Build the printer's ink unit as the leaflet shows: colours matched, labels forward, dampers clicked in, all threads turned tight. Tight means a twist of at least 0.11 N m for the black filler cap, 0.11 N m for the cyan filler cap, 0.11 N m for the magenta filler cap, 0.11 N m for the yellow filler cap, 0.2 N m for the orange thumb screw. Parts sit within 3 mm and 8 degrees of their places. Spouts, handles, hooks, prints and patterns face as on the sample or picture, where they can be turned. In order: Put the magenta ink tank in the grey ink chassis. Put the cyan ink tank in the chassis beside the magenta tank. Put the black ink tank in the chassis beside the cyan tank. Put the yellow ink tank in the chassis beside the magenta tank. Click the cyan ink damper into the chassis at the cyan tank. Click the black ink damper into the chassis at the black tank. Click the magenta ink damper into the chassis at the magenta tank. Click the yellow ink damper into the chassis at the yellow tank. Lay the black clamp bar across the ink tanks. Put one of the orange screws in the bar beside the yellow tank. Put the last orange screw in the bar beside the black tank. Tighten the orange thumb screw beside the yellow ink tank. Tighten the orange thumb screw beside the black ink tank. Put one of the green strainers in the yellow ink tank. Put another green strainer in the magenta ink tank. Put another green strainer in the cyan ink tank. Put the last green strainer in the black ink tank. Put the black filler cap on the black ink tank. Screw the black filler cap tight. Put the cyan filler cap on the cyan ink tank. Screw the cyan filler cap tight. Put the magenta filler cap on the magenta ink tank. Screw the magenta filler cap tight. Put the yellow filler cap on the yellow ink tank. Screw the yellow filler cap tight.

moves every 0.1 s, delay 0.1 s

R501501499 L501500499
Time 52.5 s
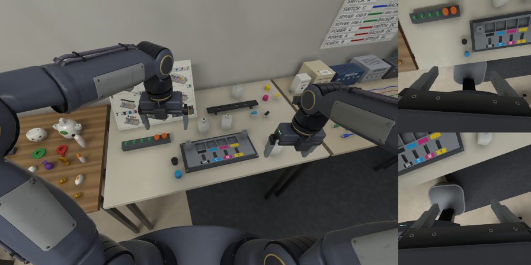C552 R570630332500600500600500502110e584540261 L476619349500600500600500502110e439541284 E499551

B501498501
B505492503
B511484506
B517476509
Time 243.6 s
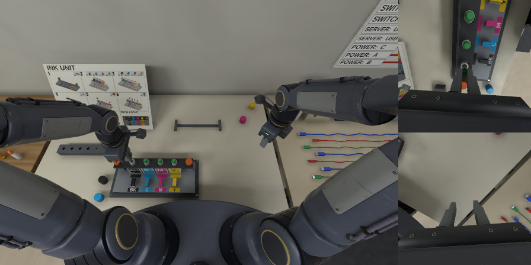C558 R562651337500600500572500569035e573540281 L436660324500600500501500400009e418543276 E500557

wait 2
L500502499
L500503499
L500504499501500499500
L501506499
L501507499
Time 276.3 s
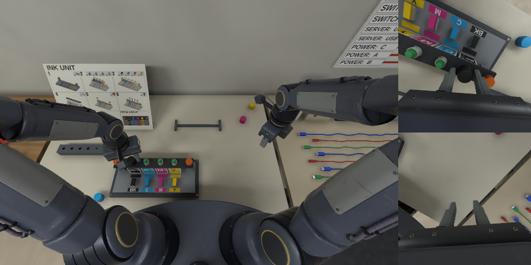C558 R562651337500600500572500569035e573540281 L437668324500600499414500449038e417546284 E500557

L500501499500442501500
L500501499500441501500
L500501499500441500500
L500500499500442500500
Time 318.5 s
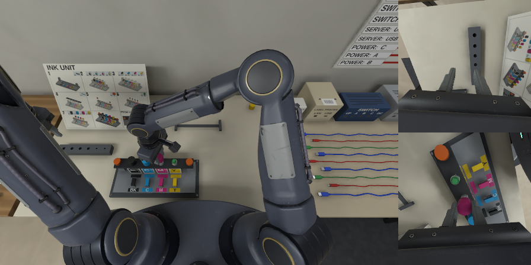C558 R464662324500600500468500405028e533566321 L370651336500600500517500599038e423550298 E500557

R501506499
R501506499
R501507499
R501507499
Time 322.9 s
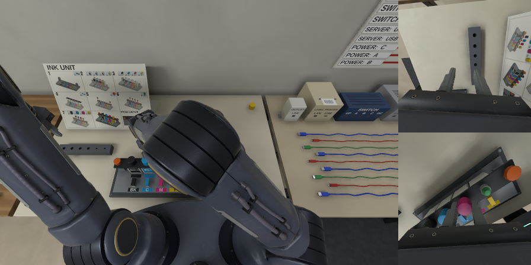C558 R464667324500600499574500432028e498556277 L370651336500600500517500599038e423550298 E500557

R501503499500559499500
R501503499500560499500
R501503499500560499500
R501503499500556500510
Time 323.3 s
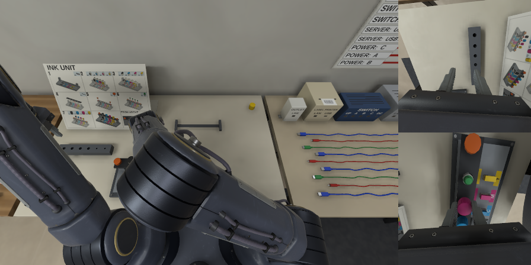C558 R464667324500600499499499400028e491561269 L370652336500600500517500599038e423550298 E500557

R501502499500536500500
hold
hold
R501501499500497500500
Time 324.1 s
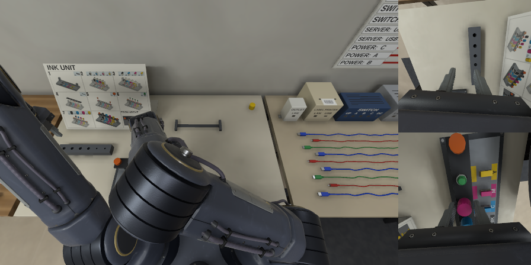C558 R464667324501600499519499402038e492560270 L370651336500600500517500599038e423550298 E500557

R500500499500442501500
R501500499500441501500
R501501499500441500500
R501501499500441500500
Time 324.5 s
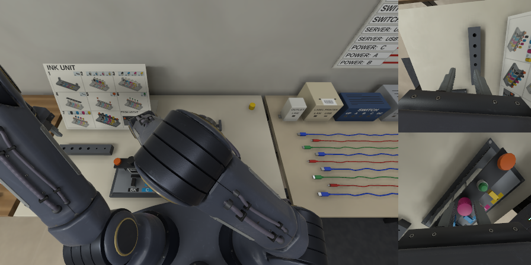C558 R464667324500600499586499449038e499556279 L370651336500600500517500599038e423550298 E500557

R501501499500442501500
R501500499500441501500
R501500499500442500500
R501500499500442500500e513498517
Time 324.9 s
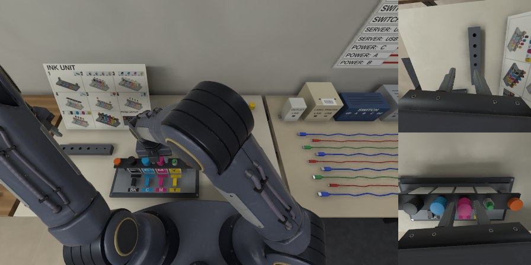C558 R464667324500600499596500529038e506554287 L370651336500600500517500599038e423550298 E500557

R501501499500441500500
R501501499500441501500
R501501499500442501500
R501501499500442500500
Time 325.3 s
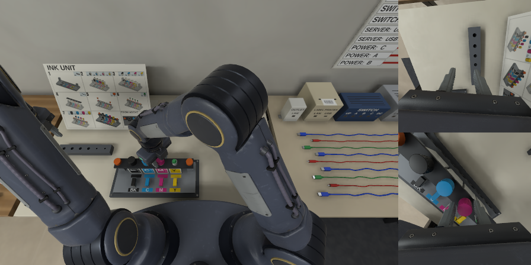C558 R464667324500600499542501591038e512554295 L370652336500600500517500599038e423550298 E500557

R501501499500441500500
R501501499500442500500
R502501499500442500500
R502501499500441500500
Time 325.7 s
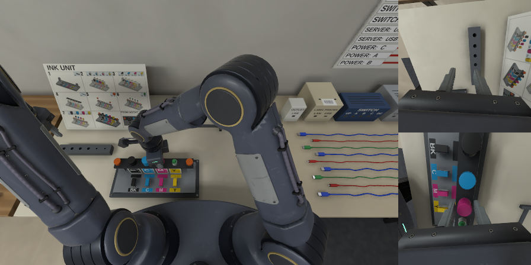C558 R464668324500600499461501592038e518556304 L370652336500600500517500599038e423550298 E500557

R501500499500441501500
R501500499500442501500e512507515
R501501499500443500500
R501501499500441500500
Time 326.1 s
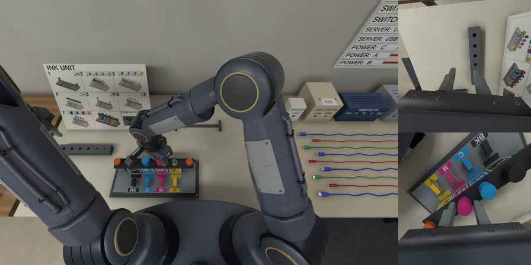C558 R464667324500600500406500533038e523559311 L370651336500600500517500599038e423550298 E500557

R501501499500441500500
R501501499500442501500
R501501499500442501500
R501501499500446500500
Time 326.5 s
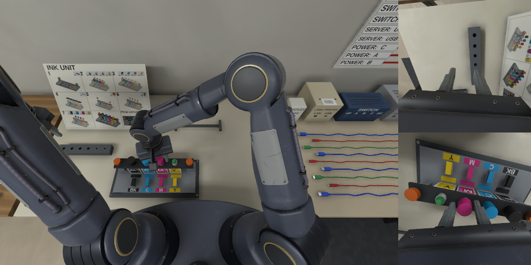C558 R464667324500600500413500451038e528564318 L370651336500600500517500599038e423550298 E500557

R501500499500466500500
R500500499500486500500
hold
R501501499
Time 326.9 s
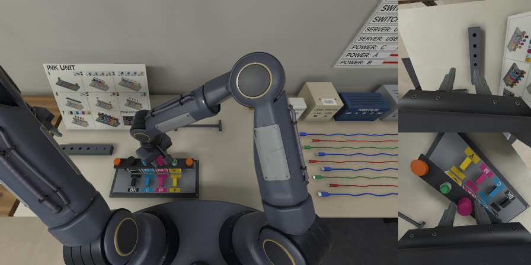C558 R464667324500600500432500426038e529566320 L370651336500600500517500599038e423550298 E500557

R501501499500501500485
hold
hold
hold
hold
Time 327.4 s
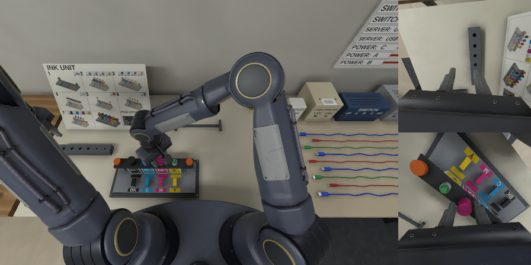C558 R464667324500600500432500427029e529566320 L370651336500600500517500599038e423550298 E500557

hold
R501501499500503500500
R501501499500523500500
R501501499500545500500
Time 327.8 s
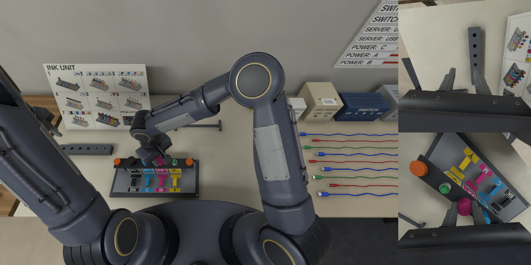C558 R464667324500600499423500436028e529565319 L370651336500600500517500599038e423550298 E500557

R501501499500556500500
R501501499500558500500
R501501499500558500500
R501501499500558500500
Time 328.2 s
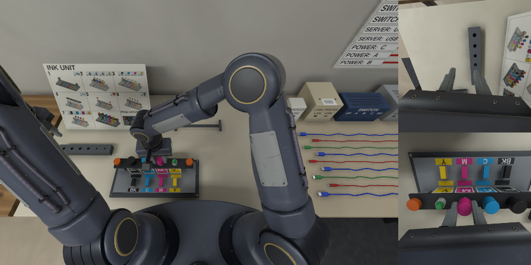C558 R464667324500600499401500512028e525560313 L370651336500600500517500599038e423550298 E500557

R501501499500558499500e485489480
R501501499500559499500
R501501499500559499500
R501501499500559499500
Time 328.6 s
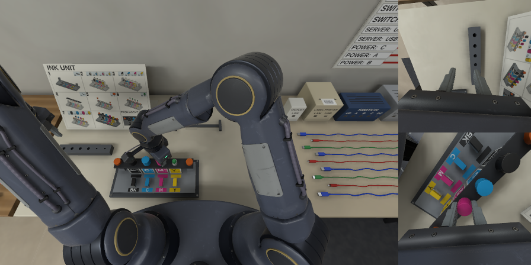C558 R464668324500600499443500582028e519556305 L370652336500600500517500599038e423550298 E500557

R501501499500558499500
R501501499500559499500
R501501499500557499500
R501501499500558500500
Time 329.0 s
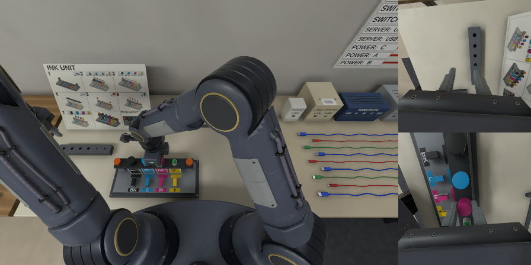C558 R464668324500600500522500598028e513554298 L370652336500600500517500599038e423550298 E500557

R501501499500559500500
R500501499500558500500
R500501499500559500500e483501478
R501501499500558500500
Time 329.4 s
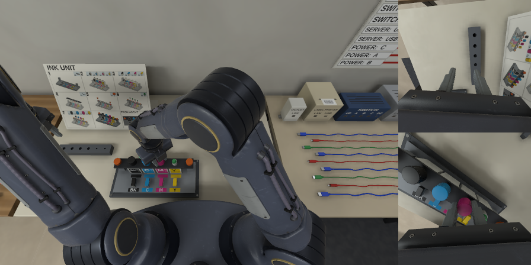C558 R464668324500600500587500549028e507554289 L370652336500600500517500599038e423550298 E500557

R501501499500559500500
R501501499499558500500
R501501499499558500500
R501501499500558500500
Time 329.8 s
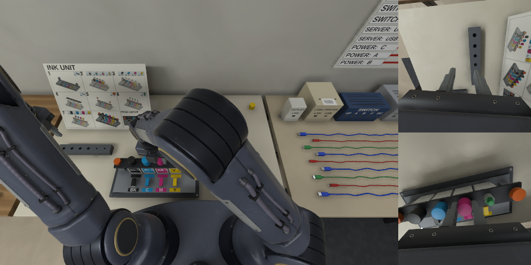C558 R464668324500600499595500467028e501555281 L370651336500600500517500599038e423550298 E500557

R501501499500558500500
R501501499500559500500e482510478
R501501499500558499500
R501501499500559499500
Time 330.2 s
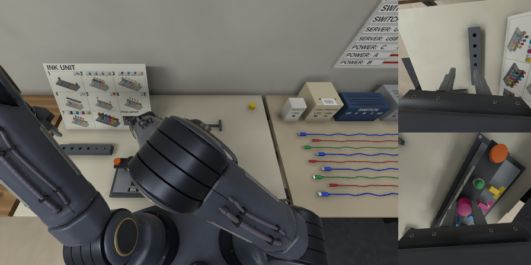C558 R464668324500600500539500408028e494559272 L370651336500600500517500599038e423550298 E500557

R501501499500559500500
R501501499500556500510
R501501499500536499500
hold
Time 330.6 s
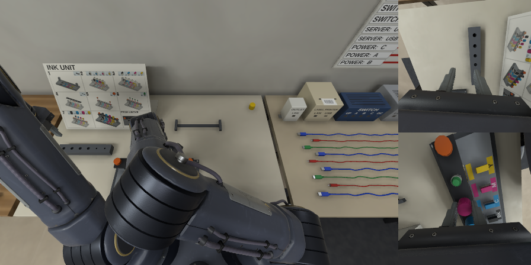C558 R464668324500600500469500405028e489563266 L370651336500600500517500599038e423550298 E500557

R501500499500502500500
hold
hold
R501501499500496500500
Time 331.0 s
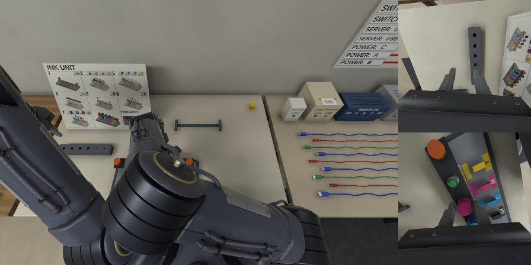C558 R464668324500600500467500406038e489563266 L370651336500600500517500599038e423550298 E500557

R501501499500476500500
R501501499500455500500
R501501500500443500500
R501500499500442500500e514489517
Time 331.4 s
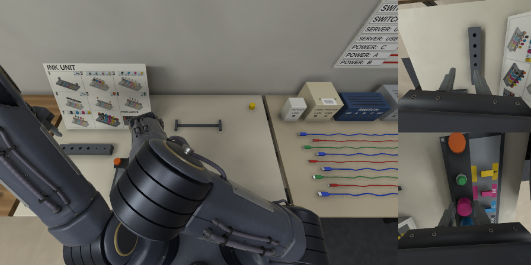C558 R464668324500600500519500402038e493560271 L370651336500600500517500599038e423550298 E500557

R501500499500441501500
R501501499500441501500
R501501499500441500500
R501500499500442500500
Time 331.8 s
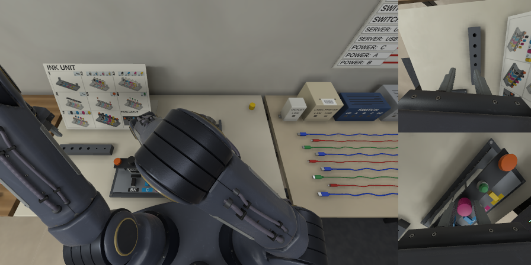C558 R464668324500600500586500448038e499556279 L370651336500600500517500599038e423550298 E500557

R501500499500441500500
R501500499500441500500
R501501499500443500500e513498517
R501501499500442500500
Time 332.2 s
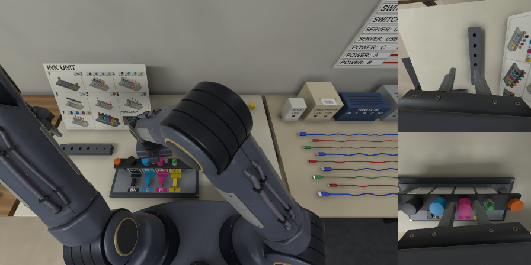C558 R464668324500600500595500530038e505554287 L370651336500600500517500599038e423550298 E500557

R501501499500442500500
R501500499500441500500
R501500499500443500500
R501501499500441500500
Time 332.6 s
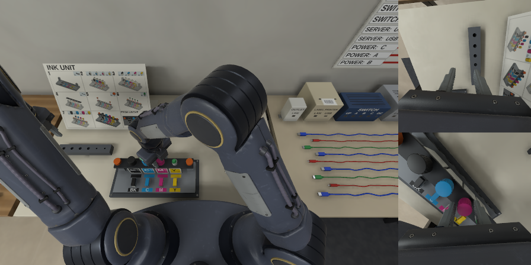C558 R464668324500600500542500591038e512554295 L370651336500600500517500599038e423550298 E500557

R501501499499442500500
R501501499499442500500
R501501499500443501500
R501501499500442501500e513505516
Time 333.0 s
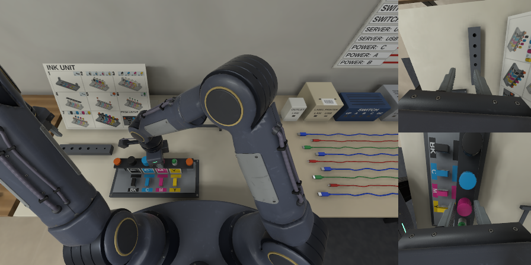C558 R464668324500600499461501592038e518556304 L370651336500600500517500599038e423550298 E500557

R501500499500441500500
R501501499500442500500
R501501499500443501500
R501501499500442501500
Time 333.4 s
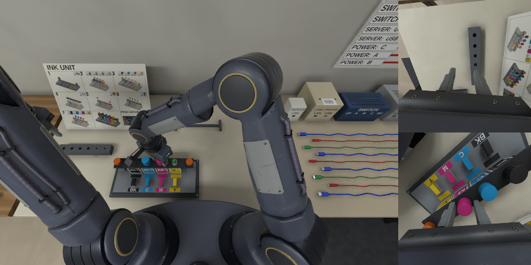C558 R464668324500600499405500533038e523559311 L370651336500600500517500599038e423550298 E500557

R501500499500441500500
R501501499500441500500
R501501499500441500500
R501501499500446501500
